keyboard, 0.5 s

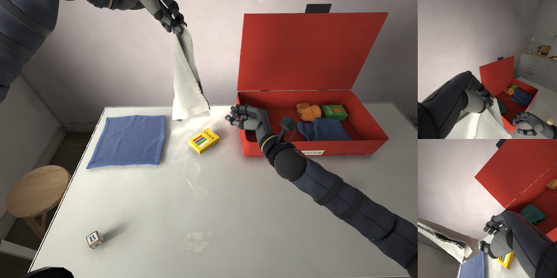R 69 408 437, -87 14 47, 48 4 88, 23, tips 16 29 123, 21 67 125, 4 68 125, -13 70 122, -27 72 109. L -65 182 497, 69 72 -7, -37 26 -89, 0, tips 13 -37 125, 17 -50 125, 4 -49 127, -13 -47 122, -28 -49 110. Base. Head 8 50. Camera 671, 0 77 64, 100 0 0

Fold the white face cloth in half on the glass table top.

R> a23 r4 w16 k3 q9 l2 z7 thumb 0 -5 2 index 0 2 1 middle 0 2 1
